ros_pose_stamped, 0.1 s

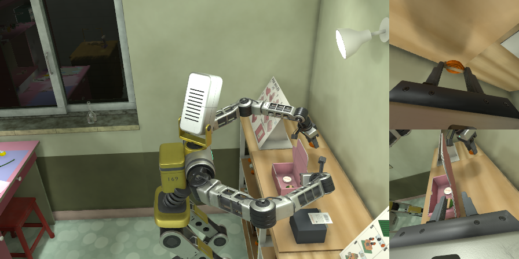R 512 -137 150, 4 88 -47, 100 -5 0, 36. L 663 201 91, 44 12 -89, -26 97 0, 50. Base. Camera -17 -1353 1121, 4 86 -50, 100 -7 -4
right_pose: {position: {x: 0.5116, y: -0.1374, z: 0.1502}, orientation: {x: -0.621, y: -0.590, z: -0.373, w: 0.356}}
right_gripper: {position: 0.0358}
left_pose: {position: {x: 0.6628, y: 0.2011, z: 0.0909}, orientation: {x: -0.128, y: 0.963, z: 0.031, w: 0.234}}
left_gripper: {position: 0.0495}
base: {forward: 0.0000, left: 0.0000, turn_left: 0.000}

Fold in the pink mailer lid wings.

right_pose: {position: {x: 0.5130, y: -0.1133, z: 0.1372}, orientation: {x: -0.621, y: -0.591, z: -0.373, w: 0.355}}
right_gripper: {position: 0.0318}
left_pose: {position: {x: 0.6226, y: 0.1961, z: 0.1039}, orientation: {x: -0.129, y: 0.964, z: 0.031, w: 0.232}}
left_gripper: {position: 0.0459}
base: {forward: 0.0001, left: 0.0000, turn_left: 0.000}
